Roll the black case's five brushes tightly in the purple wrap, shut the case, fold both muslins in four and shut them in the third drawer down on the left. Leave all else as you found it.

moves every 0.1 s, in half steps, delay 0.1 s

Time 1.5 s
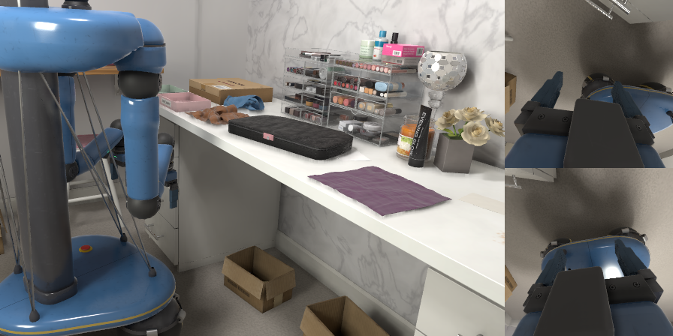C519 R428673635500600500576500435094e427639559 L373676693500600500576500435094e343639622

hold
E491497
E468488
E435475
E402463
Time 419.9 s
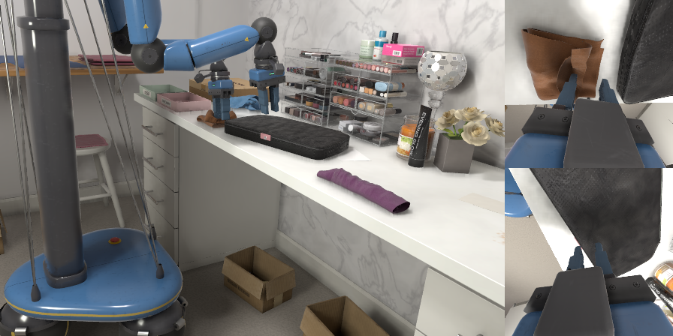C519 R518570581515599509584483552025e433530559 L480589633510598483551481416044e394528648

L501490494
L498484496502500501500
L495480497505500503500
L497478498505500503500
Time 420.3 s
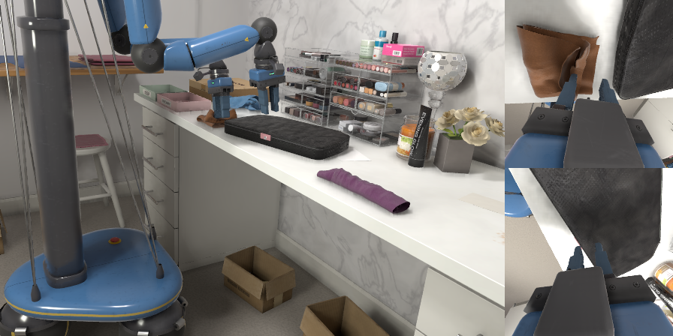C519 R518570581515599509584483552025e433530559 L479587631511598481551478417044e393528648

L497480498505500503500
L496480500505500503486
L491484506507500504500
L487490513507500504500
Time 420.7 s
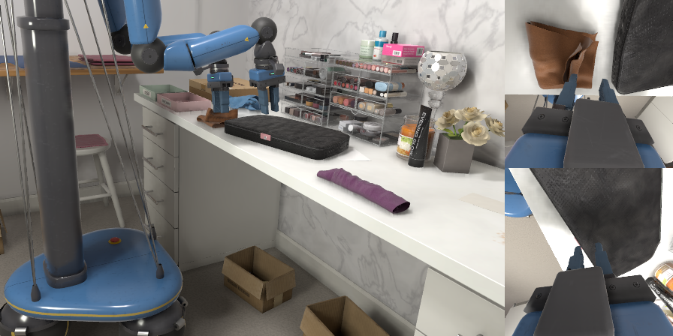C519 R518570581515599509584483552025e433530559 L479582631509599485552483416044e393528647

L486494515507500504500
L485494517509500505500
L485494517509500505500
L485494517507500504500
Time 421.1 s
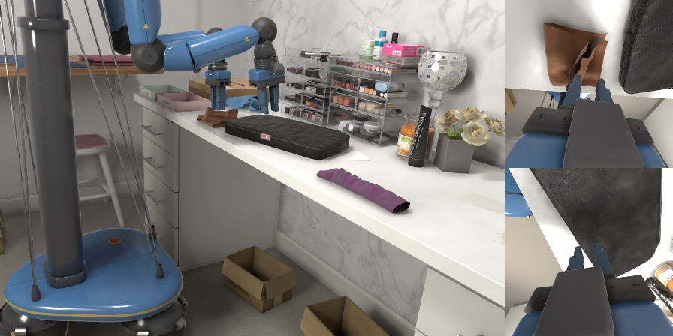C519 R518570581515599509584483552025e433530559 L475581635506599491552490415030e393528647

L487492518507500504500
L485492517509500505500
L485494517509500505500
L486494515507500504500
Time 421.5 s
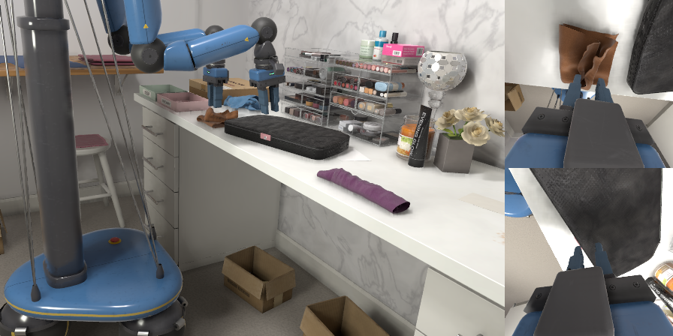C519 R518570581515599509584483552025e433530559 L472579639502600497552496415030e392528647

L492496509505500503500
hold
hold
hold
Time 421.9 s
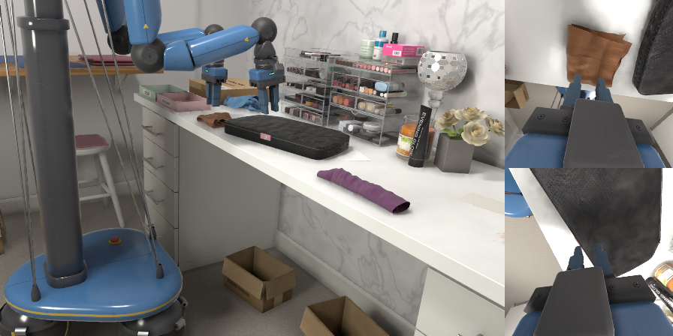C519 R518570581515599509584483552025e433530559 L471579640500600500552500415030e391528648

hold
B500501500
B503509500
B508522500
B513537500
B515546501
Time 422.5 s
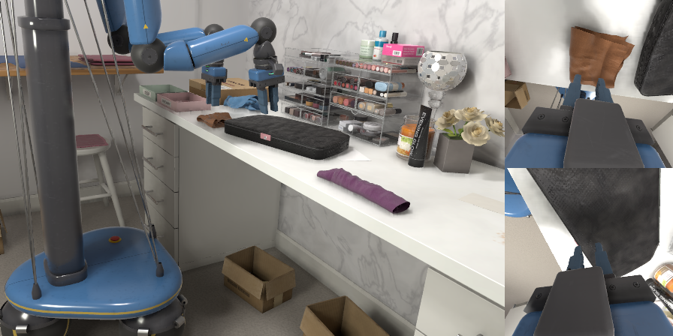C519 R517570584514598510584483552025e432530563 L470578643500600501552501415030e390528652

B516548501
B515542501
B511531500
L504498490 B505515500
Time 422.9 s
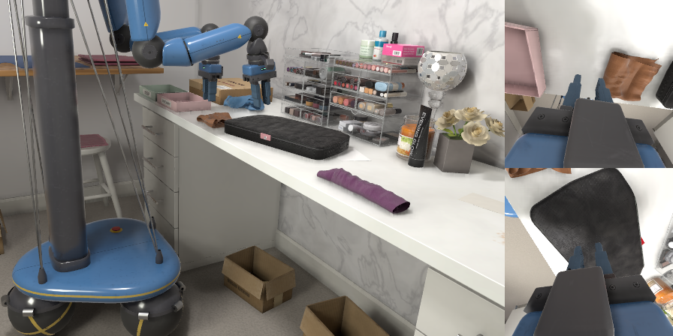C519 R512569608515599508584483552025e428530584 L465579667501600499553499415030e386528673

R503502488503500499500
hold
hold
hold
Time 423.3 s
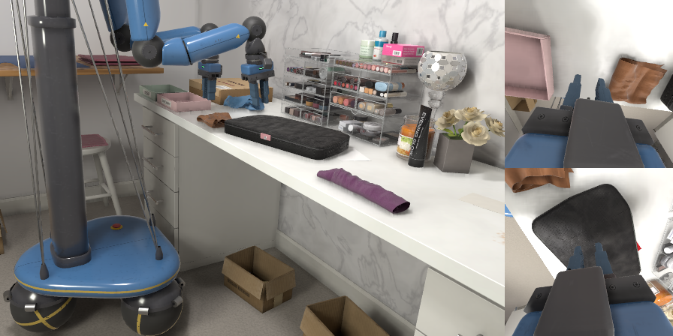C519 R511570610515598509584482552025e427530588 L465578669500600500552500415030e385528677

hold
hold
hold
hold
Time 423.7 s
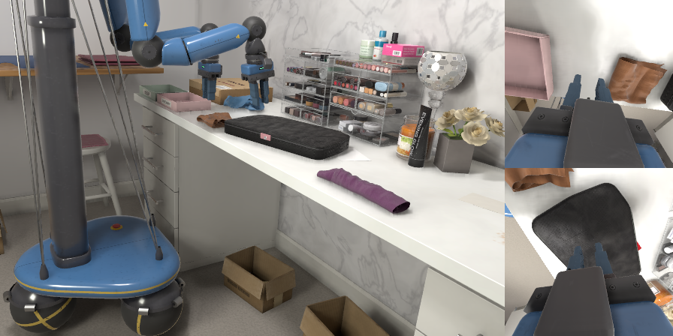C519 R511570611515598509584482552025e427530588 L464579670501600500553500415030e385528677

hold
hold
R499504502 L499506502
R499518502e500518500 L499520502e500518500
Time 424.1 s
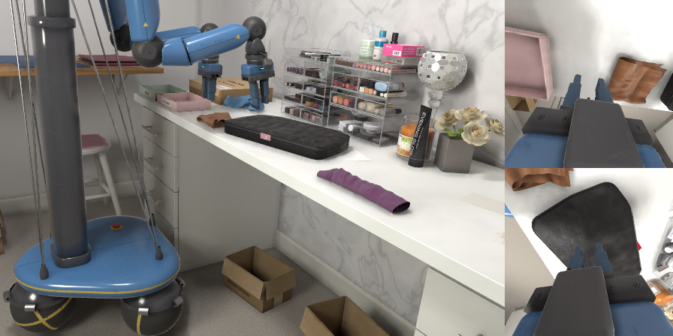C519 R511570610515598509584482552025e427530588 L465578669500600500552500415030e385528677

R500534500e500536500 L500534500e500536500
R500540500e500544500 L500538500e500544500
R501530498e502536501 L501530498e500536500
R500516500e502520501 L500516500e500520500
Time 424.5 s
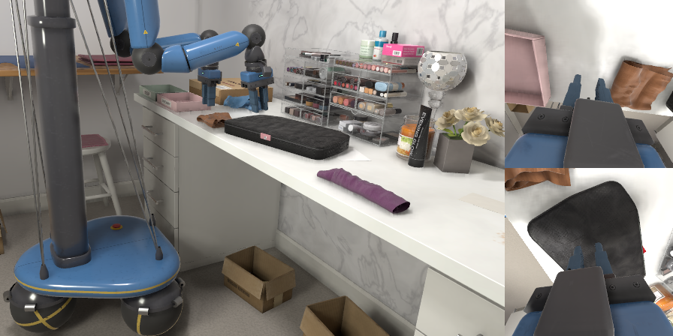C519 R511576611515598509584482552025e427537588 L464585670501600500553500415030e385535677

hold
hold
hold
hold
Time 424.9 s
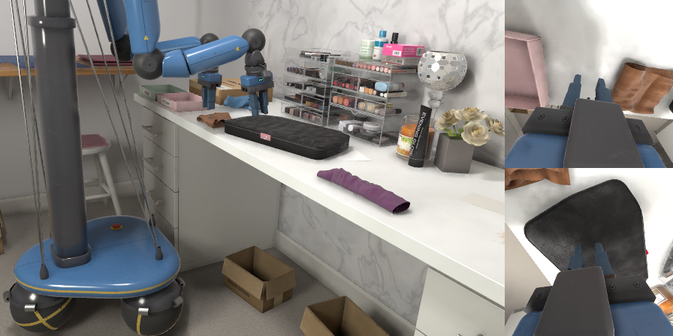C519 R511578611515598509584482552025e427539588 L464587670501600500553500415030e385537677

R500496535499508502500 L494488513500500500497
R499490570500518504500 L489474529
R499488582500520504500 L488470535
R498488581500520504500 L489472533
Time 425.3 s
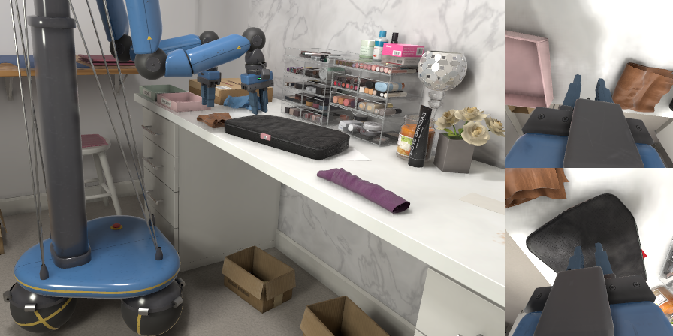C519 R511577618514599508587484546025e429539589 L463584673501600500553500415030e384537677

R499488582500520504500 L489472533
R500488580500520504500 L489470533
R499488579501520505500 L487470532
R498488581501520505500 L487472532
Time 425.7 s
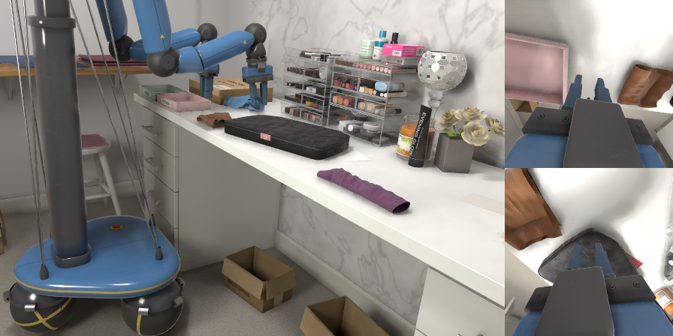C519 R511575636512599505594487532025e437537596 L461578680501600500553499415027e383538679

R498488581500520504500 L487472532
R499490582500520504500 L489472533
R500500580500520504500 L493482535501500498500
R501510578501520505500 L498494534503500495500
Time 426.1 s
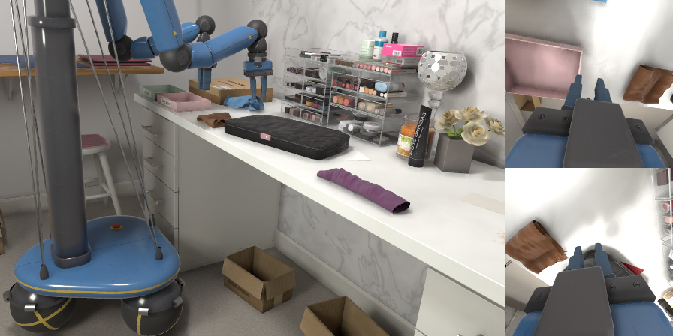C519 R511573654509600503598491517025e445534605 L458572688501600500552499415027e382538680

R500514580501520505500 L500498535506500494500
R500514580500520504500 L499498537506500494500
R500514580500520504500 L499498537503500495500
R500514580501520503500 L499498537503500495500
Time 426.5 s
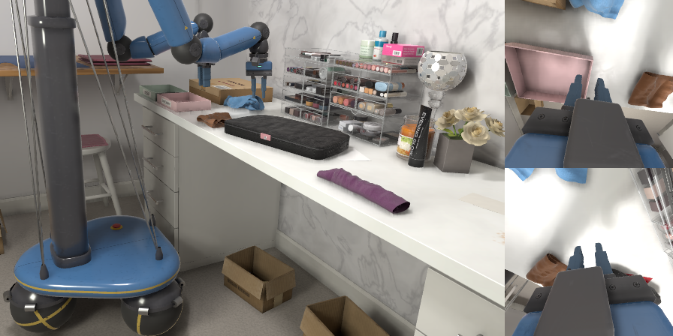C519 R511576672505600501600495501025e451529617 L458571696505600503552500415027e380538681

R500514580501520503500 L500498535504500493500
R501514578501520505500 L498498534504500493500
R501514578501520505500 L497496536503500495500
R500514573500520504500 L499496532505500496500
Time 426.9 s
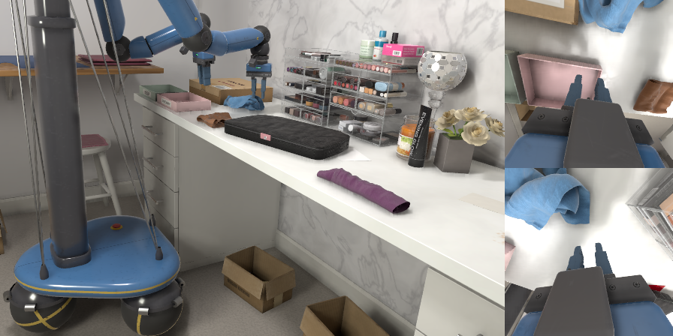C519 R511579690502600500599498486025e458519630 L457570704509599505552500415027e379538682

R499508544501512503500 L499498521
R500502516 L499500506501502498500
R500500500
hold
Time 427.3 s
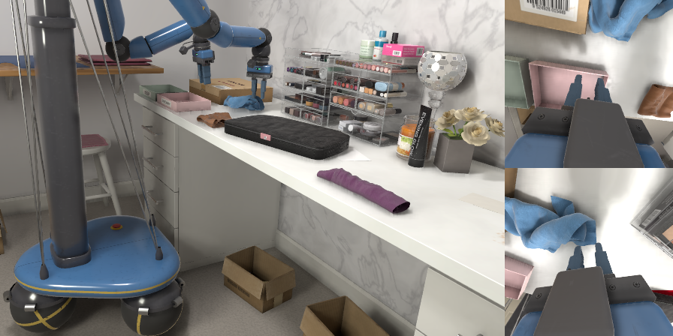C519 R511581701500600500597500476025e462510639 L457570709512599507552500414027e378538683

hold
hold
R500512500500504500500
R499524502498508499500
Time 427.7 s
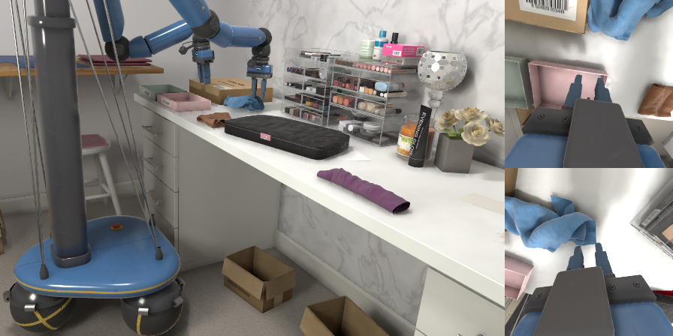C519 R511581700500600500597500477025e462510638 L457570708512599507552500414027e378538683

R499528502498508499500
R499528502500508500500
R499526502500510500500
R499526502500510500500
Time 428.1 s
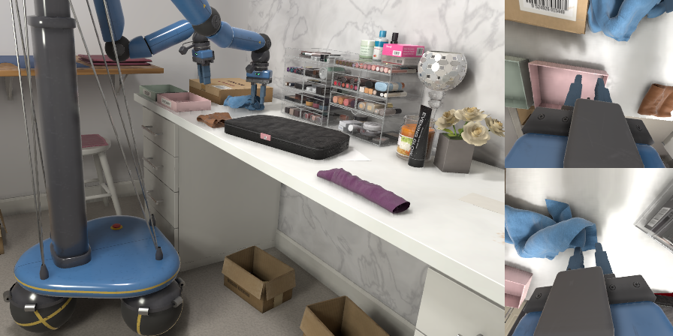C519 R511587701500600500596500471025e463508640 L457570708512599507552500414027e378538683

R502522501
R502516501
R500516500
R500514500
